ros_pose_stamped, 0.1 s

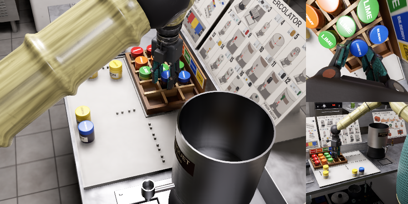R 821 20 79, 0 0 -100, 36 -93 0, 42. Camera 232 -666 842, 45 56 -69, 80 -60 2
pose: {position: {x: 0.8209, y: 0.0200, z: 0.0795}, orientation: {x: -0.983, y: -0.186, z: -0.002, w: 0.002}}
gripper: {position: 0.0423}

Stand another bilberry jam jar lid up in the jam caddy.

pose: {position: {x: 0.8203, y: 0.0210, z: 0.0678}, orientation: {x: -0.983, y: -0.185, z: -0.004, w: 0.002}}
gripper: {position: 0.0339}
